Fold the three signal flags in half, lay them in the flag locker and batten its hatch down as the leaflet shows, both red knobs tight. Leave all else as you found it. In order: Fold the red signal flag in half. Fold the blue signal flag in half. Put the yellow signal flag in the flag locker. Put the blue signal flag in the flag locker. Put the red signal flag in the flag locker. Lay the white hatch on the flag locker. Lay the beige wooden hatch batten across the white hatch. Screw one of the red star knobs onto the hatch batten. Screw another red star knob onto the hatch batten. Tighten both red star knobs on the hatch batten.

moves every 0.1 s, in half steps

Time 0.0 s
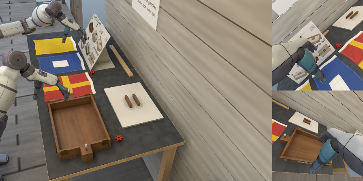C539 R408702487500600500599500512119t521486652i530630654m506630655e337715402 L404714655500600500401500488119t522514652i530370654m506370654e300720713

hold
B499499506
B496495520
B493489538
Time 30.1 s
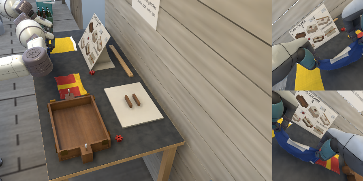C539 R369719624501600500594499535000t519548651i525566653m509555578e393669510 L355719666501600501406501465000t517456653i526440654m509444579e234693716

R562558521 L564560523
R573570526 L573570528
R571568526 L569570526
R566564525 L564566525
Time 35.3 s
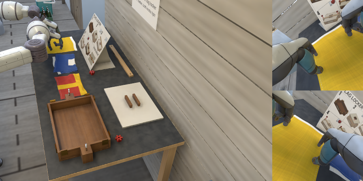C539 R357756698500600500594500535035t521520653i522596655m509554593e365693578 L341755740500600500406500465035t521480653i521404655m509446593e203696711

R500516502e498522502 L500516500
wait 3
Lt500501500
hold
hold
R500506500500500500500 L500504502
hold
Lt500501500
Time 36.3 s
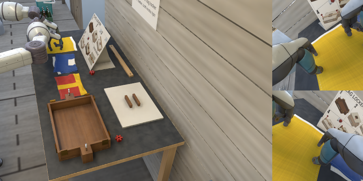C539 R357756698499600500594501535034t521521653i522596655m509554593e365696578 L341756740500600500406500465034t521479653i521404655m509446593e204696711

hold
Lt500502500i500501500
Rt500498501
L500506500
Ri499500500 L500508500
hold
L500508502t500502500
Rt500497500i501500500
Ri501500500
Ri500499500
R500506502500500500500i499500500
Rt500497500
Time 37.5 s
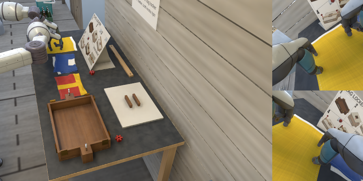C539 R357756698499600500594501535034t521520653i521595655m509554593e365696578 L341756740501600500406501465035t521480653i521404655m509446593e204696711

R500506502498500500500
hold
Lt501501500
hold
Ri500501500
Rt500503500i500497500 Lt500497500i500504500
Rt500507500i501493500 Lt500493500i501507500
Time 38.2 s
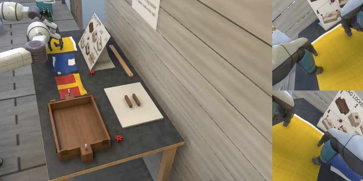C539 R357756698499600500594501535035t521519653i521595655m509554593e365696578 L341756740501600500406501465034t521480653i521404655m509446593e204696711

Rt500511500i501490500 Lt500490500i501511500
Rt500512500i502488500 Lt500489500i502513500
Rt500512500i502487500 L500510500t500489500i502514500
Rt500511500i502486500 Lt500490500i502515500
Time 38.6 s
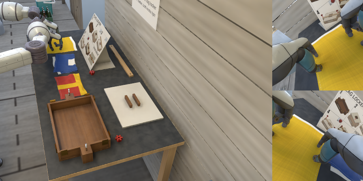C539 R357756698499600500594501535021t522531654i522589655m509554593e365696578 L341756740501600501406501465021t521470653i522411656m509446593e203696711

Rt500511500i502485500 Lt500490500i501510499
Rt501510497i502484496m500500498 Lt500491500i502512499
Rt502522493i505471491m500499496 Lt500497500i502511498
Rt502525491i505469489 Lt500501500i501508499
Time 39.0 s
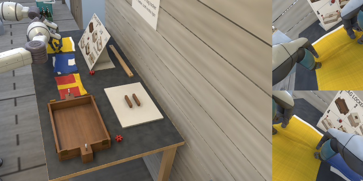C539 R357757698499600500594501535000t523546651i525571653m509554591e365696578 L342756740502600501406502465009t521460653i522415657m509446593e203696711

Rt502521493m500500496 Lt501491497i503519495m500500498
R500502500t502517494i503484494m500500496 Lt502481494i505528492m500501496
Rt501514495i502487495m500500496 Lt502480493i505528491
Rt501510497i502490497m500500496 Lt501489496i502514495m500500496
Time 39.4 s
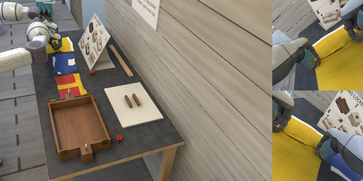C539 R357757698499600499594501535000t523550651i525567652m509554587e365696578 L341757740501600501406502465000t523451651i525431653m509446590e203696711

Rt500505498i501494498m500500496 Lt500491497i501511496m500500496
Rt500503500i501497500m500500496 Lt500493498i501510497m500500496
Rt499501500i499500500m500500496 Lt500495499i501508498m500500496
Rt500505499i500495499m500501498 Lt501489496i502514495m500500496
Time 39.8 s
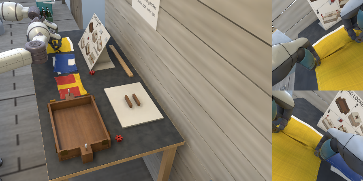C539 R357757698499600499594501535000t523549652i525567653m509554581e365696578 L341757740501600500406501465000t522451651i525431653m509446585e203696711

Rt501513495i502488495 Lt501487495i503515494m500500496
Rt501515494i502485494m500501499 Lt501486495i503516494m500500496
Rm500501499 Lm500499497
hold
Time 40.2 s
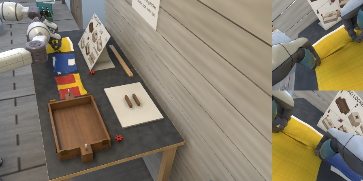C539 R357757698499600499594501535000t522550651i525566653m509555579e365696578 L341757740501600500406501465000t523451651i525431653m509446580e203696711

Lm500498499
Ri503485494
R500502500 L500504500
R500496500m500500499 L500498500
R500480502t501515495 L500482500
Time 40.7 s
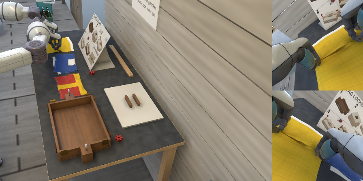C539 R357756698499600499594501535000t521551651i526564653m509556579e365696578 L341756740500600500406501465000t523451651i525431654m509444579e203696711

R498458502 L500458500
R498442502 L502440498i502516494
R498436500 L501436496
R498444502t501495502i498506502m499499515 L501446496t501485495
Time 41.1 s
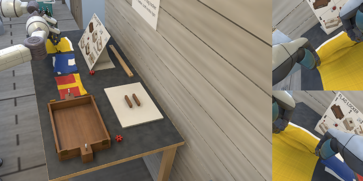C539 R357745698499600499594501535000t521551651i526565653m509556578e365689579 L341746740501600500406501465000t522452651i525432654m509444579e203695711

R498470502t501499502i499502502 L502470498i503517494
Ri499501502
Rt501503501i500497501 L500502502i503517493
Rt501504499i501495499m501500500 Lt501483494i503517493
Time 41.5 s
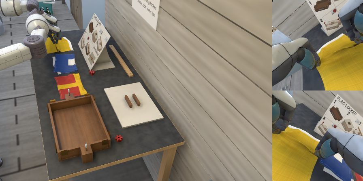C539 R357742699499600499594502535000t521550654i525568656m508554593e365687579 L341742740500600500406501465000t522452652i525432654m509444579e204695712

Rt501513496i502486495m501500496
Rt501512496i502488496
R500506500t501506498i501494498 L500512502
R500516500t501488500i499512501m500500501 L499530504
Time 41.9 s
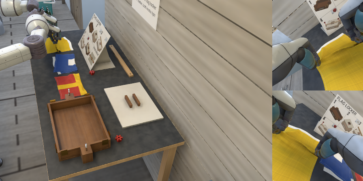C539 R356742699499600499594501535000t521550653i525566655m509554589e364687579 L341743740500600500406500465000t522452652i525432654m509444579e204695712

R500526500t501476501i497526501m499500503 L497546507
R500528500t501470501i496536501m499500503 L497552507i503518493
R500526500t499475500i497524499 L497548507
R500522500m500500501 L497540505
